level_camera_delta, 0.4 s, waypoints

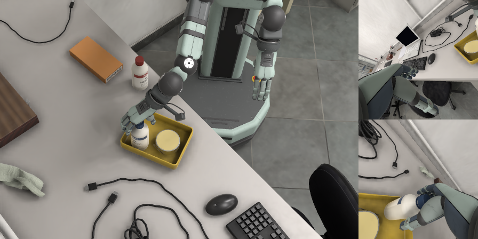R -46 1370 726, -2 100 3, -91 -1 -41, 74, tips 12 -4 105, 18 82 105, 3 82 105, -10 83 103. L 293 1225 806, 0 100 0, 6 0 100, 81, tips 13 10 103, 18 -89 104, 3 -89 105, -11 -90 102. Camera 2389, 5 87 48, 100 -5 0

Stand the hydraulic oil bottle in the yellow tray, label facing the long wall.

R475450556500458499501t500500500i500500500m500501500r500501500 L500499501500500500500
